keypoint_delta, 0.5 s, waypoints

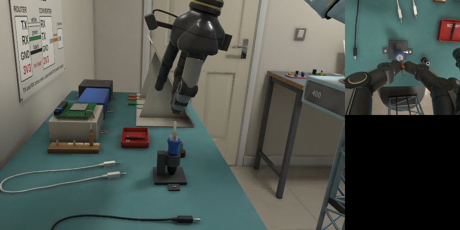R 20 157 572, -20 98 7, -11 -9 99, 2, tips 0 -14 175, 30 95 176, 0 12 177, -30 100 174. Camera 1186, 2 31 95, 100 -6 0

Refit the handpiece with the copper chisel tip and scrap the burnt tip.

R500512499500500504502500495t500514493i500500500m500476488r500500500
